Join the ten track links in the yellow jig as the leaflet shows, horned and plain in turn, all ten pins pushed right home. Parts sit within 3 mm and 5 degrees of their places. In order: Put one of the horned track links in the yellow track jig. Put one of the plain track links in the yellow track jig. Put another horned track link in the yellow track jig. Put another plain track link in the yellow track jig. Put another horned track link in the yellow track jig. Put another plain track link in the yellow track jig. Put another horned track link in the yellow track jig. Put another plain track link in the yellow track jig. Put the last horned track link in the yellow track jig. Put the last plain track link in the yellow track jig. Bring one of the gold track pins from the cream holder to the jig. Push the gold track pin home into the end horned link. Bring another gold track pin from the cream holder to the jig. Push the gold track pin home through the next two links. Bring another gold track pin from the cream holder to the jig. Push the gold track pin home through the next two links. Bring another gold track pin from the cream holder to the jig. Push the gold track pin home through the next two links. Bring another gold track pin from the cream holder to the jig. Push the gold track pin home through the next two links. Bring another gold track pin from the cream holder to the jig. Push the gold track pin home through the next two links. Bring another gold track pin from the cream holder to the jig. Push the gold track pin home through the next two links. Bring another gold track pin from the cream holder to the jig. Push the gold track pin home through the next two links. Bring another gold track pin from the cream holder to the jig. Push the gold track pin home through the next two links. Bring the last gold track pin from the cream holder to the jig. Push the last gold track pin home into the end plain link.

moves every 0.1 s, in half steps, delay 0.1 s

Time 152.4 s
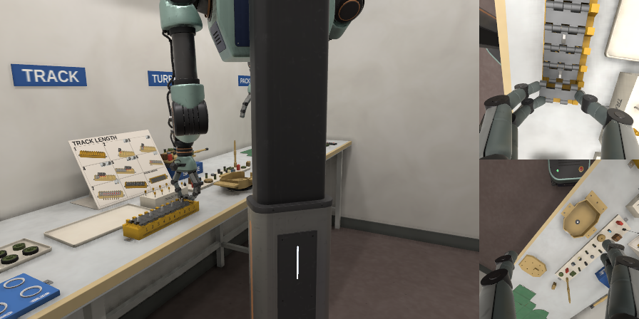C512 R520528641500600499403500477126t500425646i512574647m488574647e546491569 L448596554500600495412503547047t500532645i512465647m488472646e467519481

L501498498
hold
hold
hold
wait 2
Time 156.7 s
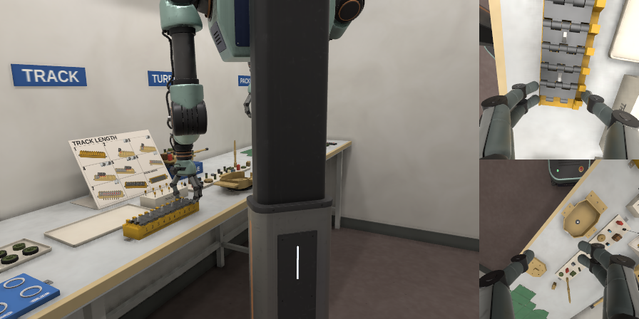C512 R520528641500600499403500477058t500456646i512532647m488532647e546491569 L448599554501600496411502546064t500543646i512461647m488461647e466519481

Rt500509500i500488500m500488500
Rt500512500i500487500m500487500
Rt500512500i500488500m500488500
Rt500512500i500494500m500494500
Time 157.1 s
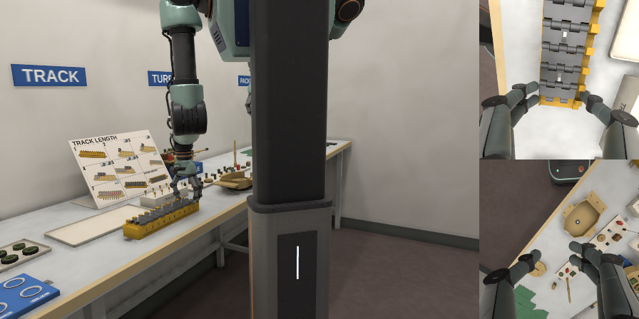C512 R520528641500600499403500477031t500469646i512518647m488518647e546491569 L448599554500600496411502546063t500541646i512461647m488461647e466519481

Rt500513500i500496500m500496500 Lt500498500
Rt500513500
Rt500505498i500494498m500494498
Rt500504500i500499500m500499500
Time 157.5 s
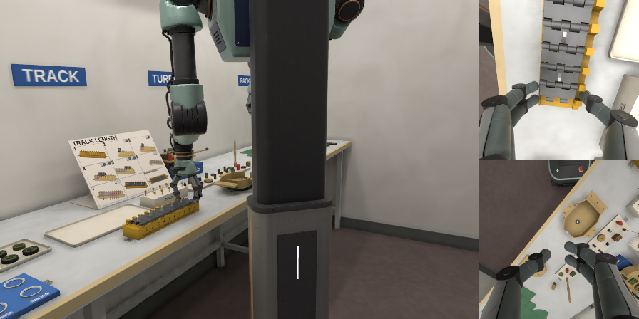C512 R520528641500600499403500477015t500482646i512514647m488514647e546491569 L448599554500600496411502546062t500540646i512461647m488461647e466519481

Rt500502500
hold
Rt500502500i500501500m500501500
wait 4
L501484498t500499499
L501462498
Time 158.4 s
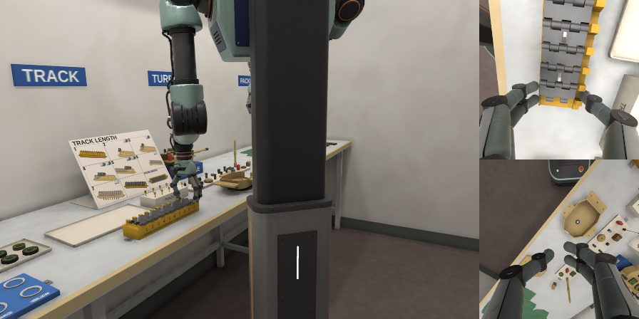C512 R520528641500600499403500477014t500484646i512515647m488515647e546491569 L448599554500600496411502546062t500540646i512461647m488461647e466519481

L501444498
L500442496
L501458498t500501501
L500478500
